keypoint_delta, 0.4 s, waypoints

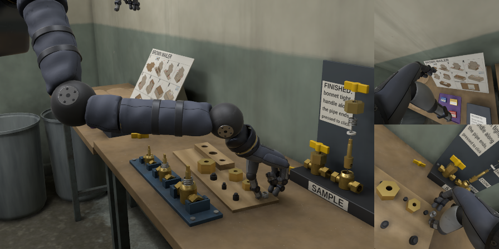R 170 424 828, 5 100 2, 91 -5 40, 24, tips 15 28 124, 24 67 125, 6 67 125, -10 40 66, -22 39 60. L -215 21 1492, 0 100 0, -48 0 -88, 96, tips 15 12 123, 21 -106 124, 4 -106 125, -13 -107 122, -28 -104 102. Base. Camera 448, -1 30 95, 100 3 0

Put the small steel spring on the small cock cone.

R499500500506499502496500498t500504500i500496500m500495500r500500500l500499500 L500500500
